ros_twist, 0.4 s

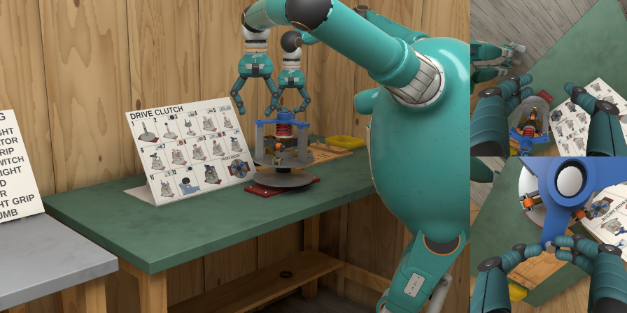R 447 -172 229, -1 0 -100, 93 36 -1, 17, tips 0 -17 129, 12 16 131, -12 17 131. L 408 239 316, 1 0 -100, 95 33 1, 50, tips 0 34 145, 12 -33 147, -12 -33 146. Base. Camera -167 1655 604, 39 -88 -26, -91 -41 -1

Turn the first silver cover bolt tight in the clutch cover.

right_twist: {linear: {x: 0.004, y: -0.005, z: 0.002}, angular: {x: -0.01, y: 0.02, z: 2.15}}
right_gripper: {position: 0.017}
right_thumb: {thumb_x: 0.000, thumb_y: 0.000, thumb_z: 0.000}
right_index: {index_x: 0.000, index_y: 0.000, index_z: 0.000}
right_middle: {middle_x: 0.000, middle_y: 0.000, middle_z: 0.000}
left_twist: {linear: {x: 0.000, y: 0.000, z: 0.000}, angular: {x: 0.00, y: 0.00, z: 0.00}}
left_gripper: {position: 0.050}
left_thumb: {thumb_x: 0.000, thumb_y: 0.000, thumb_z: 0.000}
left_index: {index_x: 0.000, index_y: 0.000, index_z: 0.000}
left_middle: {middle_x: 0.000, middle_y: 0.000, middle_z: 0.000}
cmd_vel: {linear: {x: 0.000, y: 0.000}, angular: {z: 0.000}}
